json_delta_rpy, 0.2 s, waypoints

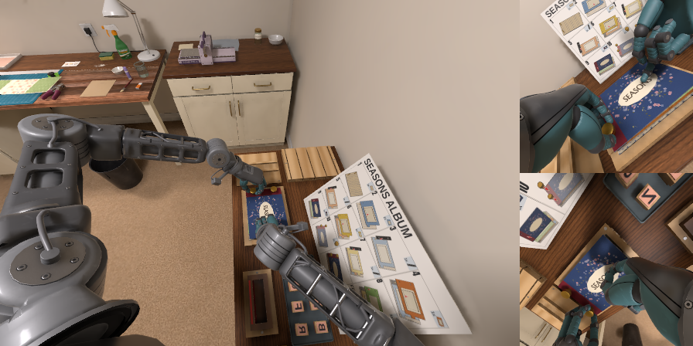R 408 253 79, 47 84 -26, -12 -24 -96, 0, tips 33 78 94, 29 109 122, 5 40 64, -10 37 58. L 448 356 31, 0 1 -100, -72 69 1, 17, tips 15 -31 124, 24 -63 124, 6 -63 125, -10 -40 64. Base. Head 48 55. Camera 209 54 686, 39 43 -82, 74 -67 0

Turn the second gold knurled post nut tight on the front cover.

{"right": {"position": {"x": 0.0, "y": -0.8, "z": -4.7}, "rotation": {"roll": 0.1, "pitch": 0.2, "yaw": -0.1}, "thumb": {"thumb_x": 0.0, "thumb_y": -0.1, "thumb_z": 0.0}, "index": {"index_x": 1.0, "index_y": 15.0, "index_z": -7.1}, "middle": {"middle_x": -0.1, "middle_y": 0.4, "middle_z": -0.3}, "ring": {"ring_x": 0.3, "ring_y": 0.0, "ring_z": 0.5}}, "left": {"position": {"x": 0.4, "y": -0.6, "z": 0.0}, "rotation": {"roll": 0.0, "pitch": -0.1, "yaw": -15.7}, "grip": 0.01, "thumb": {"thumb_x": 2.4, "thumb_y": -18.9, "thumb_z": -6.5}, "index": {"index_x": -0.6, "index_y": 6.4, "index_z": -1.3}, "middle": {"middle_x": -0.8, "middle_y": 8.6, "middle_z": -3.5}, "ring": {"ring_x": 0.0, "ring_y": 0.0, "ring_z": -2.9}}, "base": {"forward": 0.1, "left": 0.0, "turn_left": 0.0}}
